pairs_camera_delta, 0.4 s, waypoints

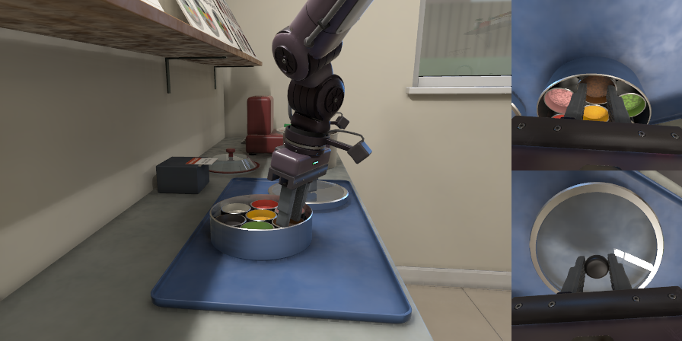R 124 33 857, 1 97 24, 39 22 -90, 31. L 57 78 606, -16 92 36, -61 20 -77, 28. Base. Camera 280, -1 -97 -24

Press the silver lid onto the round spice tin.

R: position x=-13 y=-50 z=-38 grip=-31 | L: position x=-6 y=-44 z=-46 rotation rx=-0.1 ry=+0.0 rz=-0.1 grip=+42 | base forward=+0 left=+0 turn_left=+0.0
